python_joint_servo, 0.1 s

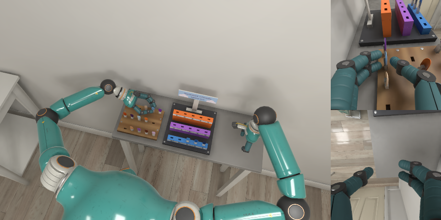R joints 110 95 -73 104 108 -97 30, 454 -371 179, 1 0 -100, 99 11 1, 44, tips 0 -31 145, 12 30 146, -12 31 147. L joints 62 60 -39 99 -63 52 -152, 523 76 52, 9 -87 -48, -99 -5 -10, 13, tips 0 16 145, 12 -15 147, -12 -15 146. Torso joints 425. Base. Camera -31 -174 1198, 44 14 -89, 34 -94 2
right.servo_j([1.924, 1.665, -1.274, 1.819, 1.882, -1.699, 0.515])
right.gripper.move(0.044)
right.move_thumb(0.000, -0.031, 0.145)
right.move_index(0.012, 0.030, 0.146)
right.move_middle(-0.012, 0.031, 0.147)
left.servo_j([1.076, 1.048, -0.676, 1.719, -1.108, 0.904, -2.656])
left.gripper.move(0.013)
left.move_thumb(0.000, 0.016, 0.145)
left.move_index(0.012, -0.015, 0.147)
left.move_middle(-0.012, -0.015, 0.146)
torso.move(0.425)
base.move(0.000, 0.000, 0.000)

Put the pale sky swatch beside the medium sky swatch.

right.gripper.move(0.045)
left.servo_j([1.072, 1.044, -0.678, 1.718, -1.112, 0.900, -2.659])
left.gripper.move(0.004)
left.move_thumb(0.000, 0.011, 0.145)
left.move_index(0.012, -0.010, 0.147)
left.move_middle(-0.012, -0.010, 0.146)
